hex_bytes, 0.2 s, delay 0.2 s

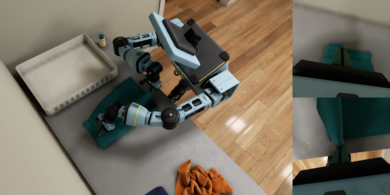R 109 1209 819, 0 100 -1, -70 1 72, 4. L -204 1269 535, -46 81 -36, -62 0 79, 5. Base. Camera 1367, 5 84 53, 100 -6 0

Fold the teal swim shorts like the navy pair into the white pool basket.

800800800800800800FFF800800800800800800FA58526B483D
